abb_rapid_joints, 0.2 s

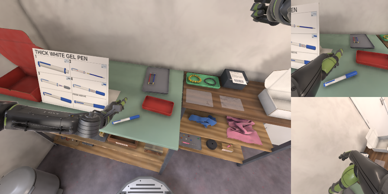R joints 105 57 -62 132 42 -106 158, 481 -246 512, 93 34 -17, 32 -94 -11, 95, tips 15 -9 124, 24 100 125, 6 103 125, -10 40 67, -21 39 60. L joints 84 50 -118 131 10 -61 139, 429 103 58, 18 -50 -85, -96 -28 -4, 0, tips 64 -96 80, 23 -72 101, 5 -76 107, -13 -70 101, -31 -62 87. Torso joints 403. Base. Head 0 49. Camera 100 -1 569, 66 0 -76, 0 -100 0
T_ROB_R: MoveAbsJ [105.1,56.8,-62.0,131.7,41.7,-105.5,158.2], vmax, fine, tool0;
T_ROB_R: g_MoveTo 95.2;
T_ROB_R: Set_thumb [15.2,-8.9,123.9];
T_ROB_R: Set_index [23.7,100.2,125.4];
T_ROB_R: Set_middle [6.1,102.5,125.3];
T_ROB_R: Set_ring [-10.0,40.0,66.6];
T_ROB_R: Set_little [-21.0,38.7,59.8];
T_ROB_L: MoveAbsJ [83.6,50.0,-118.2,130.7,9.5,-60.8,138.6], vmax, fine, tool0;
T_ROB_L: g_MoveTo 0.0;
T_ROB_L: Set_thumb [64.1,-95.7,79.9];
T_ROB_L: Set_index [22.5,-72.4,101.0];
T_ROB_L: Set_middle [4.7,-75.7,106.7];
T_ROB_L: Set_ring [-13.1,-70.1,101.3];
T_ROB_L: Set_little [-30.6,-61.8,87.4];
Set_torso [403.1];
Set_base [0.0,0.0,0.0];
Set_head [-0.1,48.9];

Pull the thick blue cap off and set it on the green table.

T_ROB_R: MoveAbsJ [104.0,57.1,-62.8,133.6,42.5,-103.2,154.2], vmax, fine, tool0;
T_ROB_R: g_MoveTo 71.9;
T_ROB_R: Set_thumb [15.1,4.5,124.3];
T_ROB_R: Set_index [23.7,87.4,125.8];
T_ROB_R: Set_middle [6.1,90.3,125.3];
T_ROB_R: Set_ring [-10.1,40.2,66.4];
T_ROB_R: Set_little [-20.7,38.6,59.8];
T_ROB_L: MoveAbsJ [90.7,55.4,-118.8,131.7,20.1,-50.2,130.4], vmax, fine, tool0;
T_ROB_L: Set_thumb [64.1,-95.5,80.0];
T_ROB_L: Set_index [22.5,-69.4,99.2];
T_ROB_L: Set_middle [4.7,-72.7,104.8];
T_ROB_L: Set_ring [-13.0,-67.2,99.4];
T_ROB_L: Set_little [-30.6,-59.5,85.6];
